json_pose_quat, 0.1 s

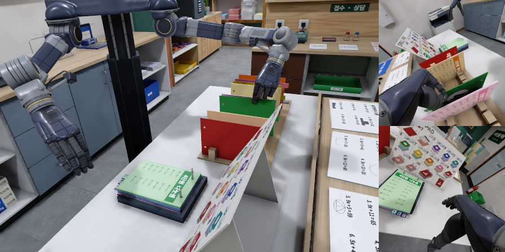R 710 -159 188, 0 0 -100, 81 58 0, 96, tips 15 -12 123, 21 106 124, 4 106 125, -13 107 122, -28 104 102. L 503 441 159, -17 -21 -96, -77 64 0, 0, tips 15 -40 124, 17 -51 125, 7 -43 65, -10 -41 57, -21 -40 52. Base. Camera 1318 4 562, -85 19 -48, 25 97 -6
{"right": {"position": [0.710, -0.159, 0.188], "rotation": [0.002, -0.457, -0.890, 0.000], "gripper": 0.096, "thumb": [0.015, -0.012, 0.123], "index": [0.021, 0.106, 0.124], "middle": [0.004, 0.106, 0.125], "ring": [-0.013, 0.107, 0.122], "little": [-0.028, 0.104, 0.102]}, "left": {"position": [0.503, 0.441, 0.159], "rotation": [0.125, 0.421, -0.896, 0.058], "gripper": 0.000, "thumb": [0.015, -0.040, 0.124], "index": [0.017, -0.051, 0.125], "middle": [0.007, -0.043, 0.065], "ring": [-0.010, -0.041, 0.057], "little": [-0.021, -0.040, 0.052]}, "base": [0.000, 0.000, 0.000]}

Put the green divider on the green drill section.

{"left": {"position": [0.503, 0.441, 0.210], "rotation": [0.125, 0.420, -0.897, 0.058], "thumb": [0.018, -0.062, 0.115], "index": [0.021, -0.030, 0.115], "middle": [0.007, -0.044, 0.063]}}
